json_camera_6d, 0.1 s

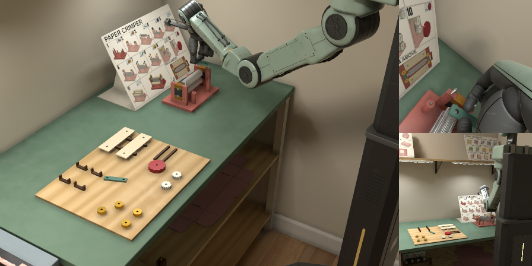R -5 -270 2151, -7 88 47, 48 -38 79, 3, tips 22 40 129, 25 70 131, 8 54 76, -13 51 68. Base. Camera 1099, 3 -83 -55
{"arm": {"position": [-0.005, -0.270, 2.151], "rotation": [-0.877, -0.279, 0.392, 0.476, -0.384, 0.791], "gripper": 0.003, "thumb": [0.022, 0.040, 0.129], "index": [0.025, 0.070, 0.131], "middle": [0.008, 0.054, 0.076], "ring": [-0.013, 0.051, 0.068]}, "base": [0.000, 0.000, 0.000]}

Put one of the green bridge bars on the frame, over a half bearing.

{"arm": {"position": [0.004, -0.289, 2.184], "rotation": [-0.856, -0.306, 0.418, 0.511, -0.375, 0.773], "gripper": 0.000, "thumb": [0.023, 0.047, 0.126], "index": [0.026, 0.064, 0.128], "middle": [0.008, 0.054, 0.076], "ring": [-0.013, 0.051, 0.068]}, "base": [0.000, 0.000, 0.000]}
